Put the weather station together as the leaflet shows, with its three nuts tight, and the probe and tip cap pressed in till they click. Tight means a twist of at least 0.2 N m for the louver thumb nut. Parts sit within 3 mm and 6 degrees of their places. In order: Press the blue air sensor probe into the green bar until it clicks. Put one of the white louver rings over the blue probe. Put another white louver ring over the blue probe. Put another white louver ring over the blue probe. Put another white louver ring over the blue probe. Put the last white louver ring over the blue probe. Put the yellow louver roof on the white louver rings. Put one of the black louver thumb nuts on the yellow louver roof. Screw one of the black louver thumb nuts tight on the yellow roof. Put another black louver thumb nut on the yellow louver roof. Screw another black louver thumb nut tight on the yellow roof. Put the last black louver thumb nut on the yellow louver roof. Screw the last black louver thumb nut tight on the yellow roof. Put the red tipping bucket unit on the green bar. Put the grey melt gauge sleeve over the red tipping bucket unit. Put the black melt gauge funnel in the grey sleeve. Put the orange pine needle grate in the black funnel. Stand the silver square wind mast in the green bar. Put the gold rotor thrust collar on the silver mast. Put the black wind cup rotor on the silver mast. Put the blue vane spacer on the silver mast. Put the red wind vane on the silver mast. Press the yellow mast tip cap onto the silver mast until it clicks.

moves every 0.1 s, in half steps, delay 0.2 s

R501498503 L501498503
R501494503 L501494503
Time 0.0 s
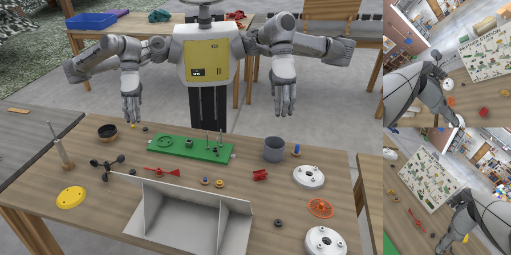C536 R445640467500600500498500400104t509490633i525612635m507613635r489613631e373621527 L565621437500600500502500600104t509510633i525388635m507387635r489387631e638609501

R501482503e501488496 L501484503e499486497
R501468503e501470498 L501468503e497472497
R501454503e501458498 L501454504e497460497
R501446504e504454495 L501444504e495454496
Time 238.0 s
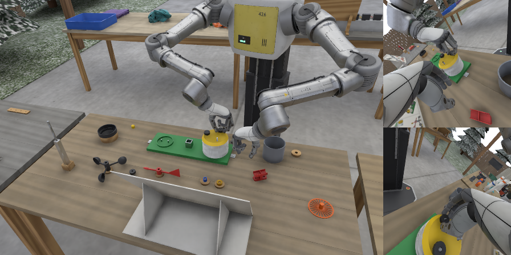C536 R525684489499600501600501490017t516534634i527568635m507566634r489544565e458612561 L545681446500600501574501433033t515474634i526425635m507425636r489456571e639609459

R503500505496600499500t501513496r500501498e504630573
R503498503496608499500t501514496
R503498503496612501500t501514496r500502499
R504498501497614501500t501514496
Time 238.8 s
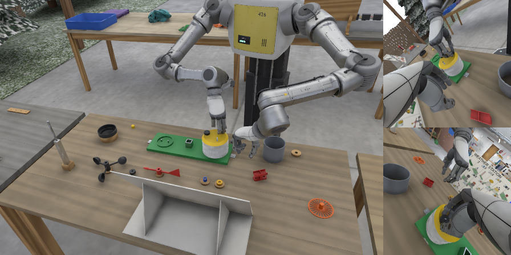C536 R524684489501600501493501400017t516533634i526568635m507566634r489547560e466648578 L545681446500600501574500433033t515474634i526425635m507425636r489456571e639610459

R502498501i500501500m500501499
Rt500501500i500502500m500501500
Rt500498500i500504500m500504500
R501498503501476503500m500503500e475480505
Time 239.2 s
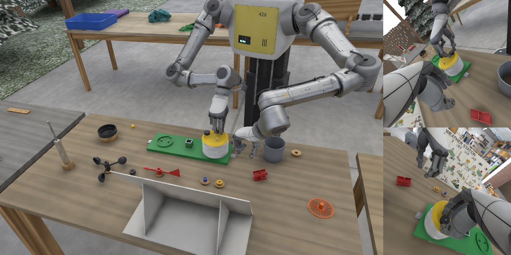C536 R525684489501600500454500411021t515530634i526569636m507567635r489546560e477656574 L545681446500600501574501433033t515474634i526425635m507425636r489456571e639610459

R501498503501432503500
R497498503500400500500m500502500r500499504
R496498505499388497500r500498506e411416528
R497496503499386497500t500500501m500502501r500498507
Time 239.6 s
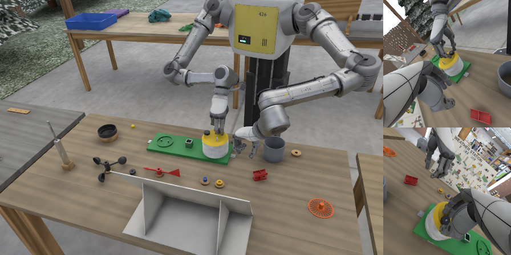C536 R525684489499600501474500403027t515529634i526573636m507571634r489546560e471652576 L545681446500600501574501433033t515474634i526425635m507425636r489456571e639609459

R497496501501386496500r500499506
R499496502501390496500
R497496501501394496500e483392448
R496496501501396496500
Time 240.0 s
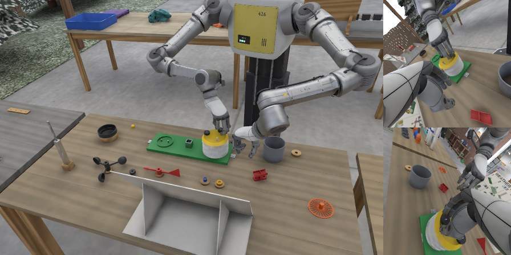C536 R525684489498600501553502415028t515528634i526573635m507573635r489543568e455632577 L545681446500600501574500433033t515474634i526425635m507425636r489456571e639609459

R497494501501396496500
R503494503501394496500
R505494504501390496500
R504494501503386499500t501503500i500497500m500497500r500500501
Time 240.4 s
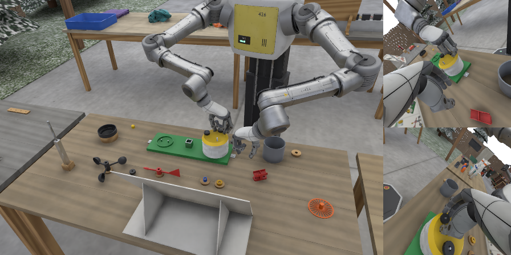C536 R524684489498600500597501475028t515529634i526573635m507573635r489543570e456615566 L545681446500600501574500433033t515474634i526425635m507425636r489456571e639610459

R503496503502386501500t501506500i500495500m500495500
R503496503502386501500i499494500m500495500e597484416
R501498504501386503500t500502499i499499499m500499499
R501496503501412503500t500507498i499498499m500498499r500500499e576468441
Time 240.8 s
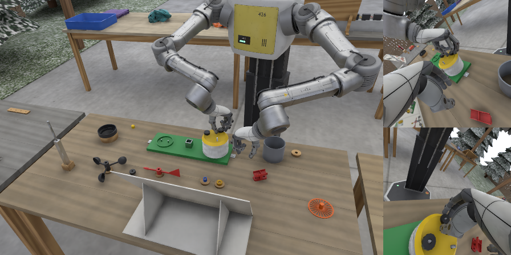C536 R525684489501600499585500553023t515531634i526571636m507570635r489543571e470615550 L545681446500600501574500433033t515474634i526425635m507425636r489456571e639609459

R501496503503494503500t501512496i499495498m499495497r500500497e518470483
R501496504501572503500t501515495i499494498m499494497
R496498505500606500500t501515496i499492498m500494498r500500497
R498496506501612498500t501514496r500500497
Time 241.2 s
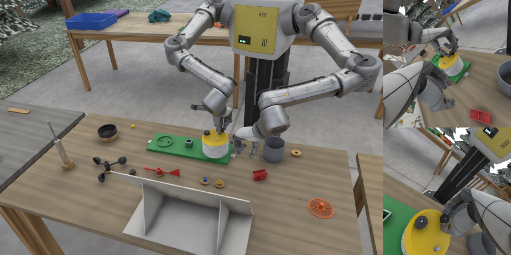C536 R525684488500600500549500587019t516533634i525569635m507568635r489543570e481609540 L545681446500600501574501433033t515474634i526425635m507425636r489456571e639609459

R499496504501614498500t501514496r500500497
R501498504498614499500t500514496r500501497
R500498506498610499500t500514496r500501497
R499498504496604499500t500514496r500501497
